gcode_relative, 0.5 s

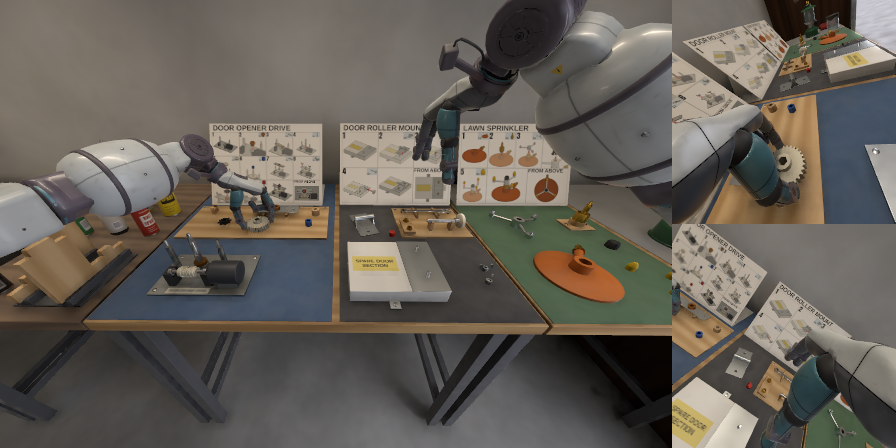R 730 -258 259, 0 0 -100, 100 0 0, 119, tips 21 -14 152, 30 130 154, 6 130 155. L 884 196 30, -17 -9 -98, -35 94 -3, 41, tips 22 -15 153, 22 -98 155, 8 -54 90. Base. Head -5 34. Camera 265 -7 429, 82 -7 -57, -8 -100 0

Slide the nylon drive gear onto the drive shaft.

T2 G91 G1 X-14.6 Y8.8 Z48.5 A0.0 B0.0 C0.5 S26.0
T2 M100 (thumb) 0.3 -2.6 -1.1
T2 M100 (index) 0.3 1.5 -0.3
T2 M100 (middle) 1.0 -0.2 -5.6
